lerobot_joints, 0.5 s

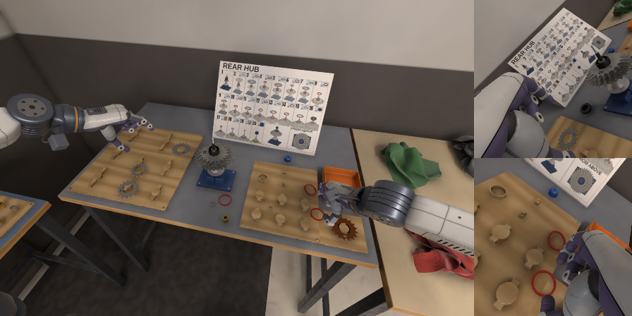R joints 66 54 -89 116 42 -52 69, 512 -143 42, -6 20 -98, 98 18 -3, 28, tips 16 17 106, 16 77 107, 6 43 74, -10 40 66, -22 39 60. L joints 43 90 -52 102 136 -33 -57, 527 398 198, 31 -26 -91, -70 58 -40, 49, tips 15 -3 124, 15 -91 126, 7 -43 74, -10 -40 66, -21 -39 60. Torso joints 708. Base. Head 13 45. Camera 128 19 596, 68 16 -71, 23 -97 0
{"right_j1.pos": 66.2, "right_j2.pos": 53.8, "right_j3.pos": -88.9, "right_j4.pos": 115.6, "right_j5.pos": 41.8, "right_j6.pos": -52.4, "right_j7.pos": 69.2, "right_grip.pos": 29, "right_thumb_x.pos": 16.0, "right_thumb_y.pos": 17.4, "right_thumb_z.pos": 106.4, "right_index_x.pos": 16.2, "right_index_y.pos": 76.8, "right_index_z.pos": 107.3, "right_middle_x.pos": 6.2, "right_middle_y.pos": 43.2, "right_middle_z.pos": 74.3, "right_ring_x.pos": -10.0, "right_ring_y.pos": 40.1, "right_ring_z.pos": 66.1, "right_little_x.pos": -21.7, "right_little_y.pos": 39.2, "right_little_z.pos": 59.8, "left_j1.pos": 43.0, "left_j2.pos": 90.3, "left_j3.pos": -51.5, "left_j4.pos": 101.8, "left_j5.pos": 136.3, "left_j6.pos": -33.5, "left_j7.pos": -57.1, "left_grip.pos": 51, "left_thumb_x.pos": 15.0, "left_thumb_y.pos": -3.0, "left_thumb_z.pos": 124.4, "left_index_x.pos": 15.3, "left_index_y.pos": -90.7, "left_index_z.pos": 125.5, "left_middle_x.pos": 6.6, "left_middle_y.pos": -43.4, "left_middle_z.pos": 74.2, "left_ring_x.pos": -9.9, "left_ring_y.pos": -40.4, "left_ring_z.pos": 66.0, "left_little_x.pos": -21.4, "left_little_y.pos": -38.8, "left_little_z.pos": 59.6, "t1.pos": 708.5, "forward.pos": 0.0, "left.pos": 0.0, "turn_left.pos": 0.0, "pan.pos": 13.1, "tilt.pos": 45.4}

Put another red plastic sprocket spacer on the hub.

{"right_j1.pos": 61.7, "right_j2.pos": 51.2, "right_j3.pos": -89.6, "right_j4.pos": 110.0, "right_j5.pos": 37.5, "right_j6.pos": -48.1, "right_j7.pos": 69.4, "right_grip.pos": 29, "right_thumb_x.pos": 15.8, "right_thumb_y.pos": 17.4, "right_thumb_z.pos": 106.7, "right_index_x.pos": 16.0, "right_index_y.pos": 76.3, "right_index_z.pos": 107.5, "right_middle_x.pos": 6.2, "right_middle_y.pos": 43.2, "right_middle_z.pos": 74.4, "right_ring_x.pos": -10.3, "right_ring_y.pos": 40.2, "right_ring_z.pos": 66.2, "right_little_x.pos": -21.4, "right_little_y.pos": 39.6, "right_little_z.pos": 59.2, "left_j1.pos": 43.0, "left_j2.pos": 90.1, "left_j3.pos": -51.5, "left_j4.pos": 101.6, "left_j5.pos": 136.1, "left_j6.pos": -33.5, "left_j7.pos": -57.0, "left_grip.pos": 51, "left_thumb_x.pos": 15.1, "left_thumb_y.pos": -3.4, "left_thumb_z.pos": 124.5, "left_index_x.pos": 15.2, "left_index_y.pos": -91.0, "left_index_z.pos": 125.6, "left_middle_x.pos": 6.6, "left_middle_y.pos": -43.4, "left_middle_z.pos": 74.3, "left_ring_x.pos": -9.9, "left_ring_y.pos": -40.1, "left_ring_z.pos": 65.2, "left_little_x.pos": -21.2, "left_little_y.pos": -38.7, "left_little_z.pos": 59.6, "t1.pos": 708.5, "forward.pos": 0.0, "left.pos": -0.1, "turn_left.pos": 0.0, "pan.pos": 13.1, "tilt.pos": 45.4}
